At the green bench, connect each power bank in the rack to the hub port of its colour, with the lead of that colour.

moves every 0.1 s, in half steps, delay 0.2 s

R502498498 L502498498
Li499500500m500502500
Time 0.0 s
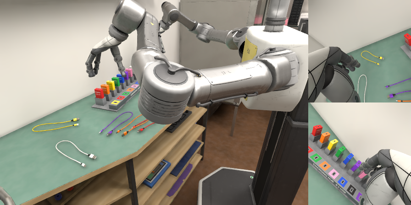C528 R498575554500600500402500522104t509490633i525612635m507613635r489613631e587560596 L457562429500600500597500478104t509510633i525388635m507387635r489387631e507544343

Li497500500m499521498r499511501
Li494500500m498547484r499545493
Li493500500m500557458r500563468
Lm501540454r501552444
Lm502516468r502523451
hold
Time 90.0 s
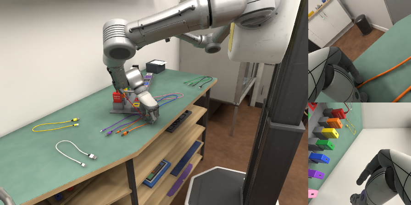C528 R471573563439564546440500420011t515531635i516570636m507547580r489544571e594572576 L490637454500600500430500571013t515475623i519438624m507453580r489457571e474530413

Lt501498499i501505499
Lt500498500i501505499
Lt501498500i501505499
Lt501490498i501506496m500500499r500500499
Lt502478495i503515490m500500497r500500497
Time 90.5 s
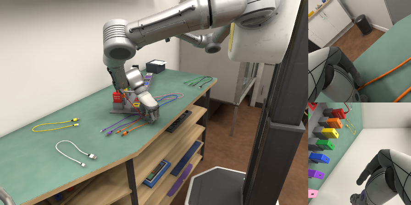C528 R471573563439564546440500420011t515531635i516570636m507547580r489544571e594572576 L490637454500600500430500571013t515479622i520446623m507453580r489457571e474530413

Lt503467489i505522482m500500496
Lt504467488i505519484r500500497
Lt500499501i499494505m500500503r500500502
Lt501488498i501503499m500500502r500500501
Lt502477492i503512490m500500498r500499498
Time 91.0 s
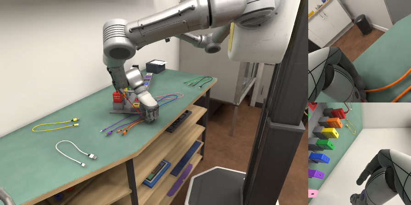C528 R471573563439564546439500420011t515531635i516570636m507547580r489544571e594572576 L490637454500600500430500571000t517469621i522458616m507453576r489457568e474530413

Lt503470488i505518483r500500497
L507502493t503471489i504516485m500500497r500500497
L507496493t503471489m500500497r500500497
L507486491t503471489m500500497
L507470491t503471489i504516485m500500497r500499497
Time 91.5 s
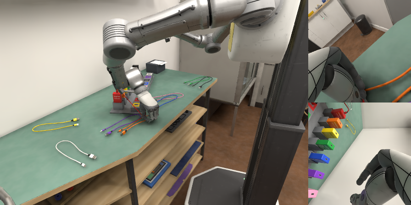C528 R471573563439564546440500420011t515531635i516570636m507547580r489544571e594572576 L490637454500600500430500571000t517469621i522457617m507453575r489456566e474530413

L505458493t503472489m500500497r500499497
L503452495t503471488m500500497r500499497
L502452498t503471488m500500497r500499498
L500462500t503471488m500499498
L500476498t503471487m500499498r500499499
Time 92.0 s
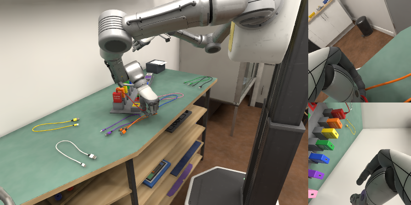C528 R471573563439564546440500420011t515531635i516570636m507547580r489544571e594572576 L490628453500600500430500571000t517468622i522457618m507452570r489455562e472524411

L502488498t503471487i505517483r500499499
Lt503471487
Lt503471487
Lt503471487
Lt503471487
